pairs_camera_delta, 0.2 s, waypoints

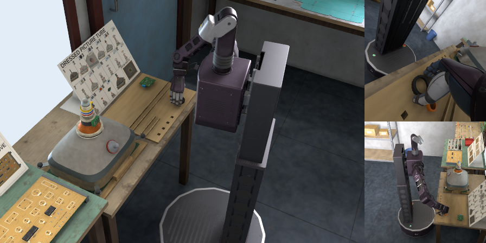R -10 -107 2035, -3 72 69, -11 69 -72, 58, tips 12 5 104, 17 75 106, 3 75 105, -10 75 102, -24 77 91. Base. Camera 2067, 3 -72 -70

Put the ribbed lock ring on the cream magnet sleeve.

position x=+0 y=+2 z=+2 rotation rx=+0.1 ry=+0.0 rz=+0.0 thumb thumb_x=+0 thumb_y=+0 thumb_z=+0 index index_x=+0 index_y=+0 index_z=+0 middle middle_x=+0 middle_y=+0 middle_z=+0 ring ring_x=+0 ring_y=+0 ring_z=+0 little little_x=+0 little_y=+0 little_z=+0 | base forward=+0 left=+0 turn_left=+0.0
